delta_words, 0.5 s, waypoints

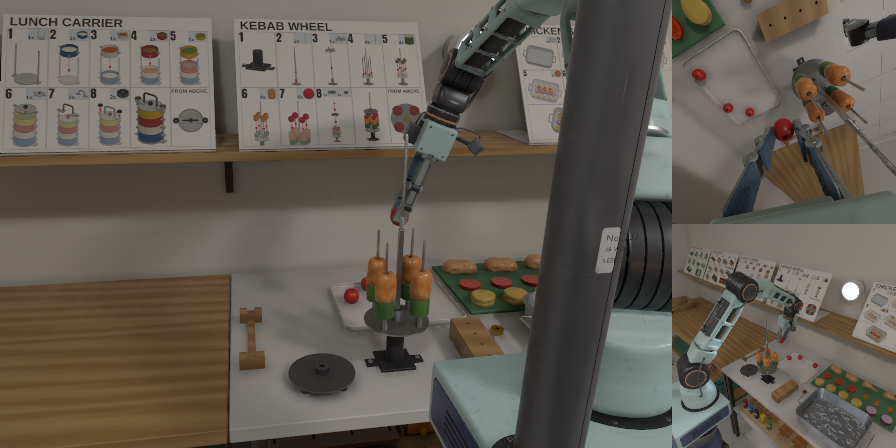R 134 321 1031, -34 94 1, -2 1 -100, 34. Base. Camera 603, 0 32 95, 100 -1 0

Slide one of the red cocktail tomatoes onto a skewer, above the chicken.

R right 19 up 53 near 60 tipnear 1 ccw 2 tipleft 2 close 3 B500500500
